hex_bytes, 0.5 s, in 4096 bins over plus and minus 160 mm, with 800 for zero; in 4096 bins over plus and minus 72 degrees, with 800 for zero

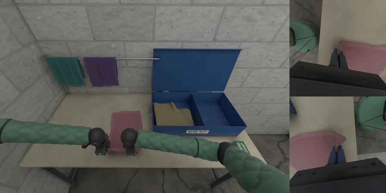R -76 779 334, 0 99 12, 0 12 -99, 4. L -244 779 335, 0 99 12, 0 -12 99, 4. Base. Head 0 43. Camera 868, 0 69 73, 100 0 0

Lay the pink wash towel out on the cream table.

7F994291E7577F7801FFF8006C891B8A57FE7FEFB0800800800800800
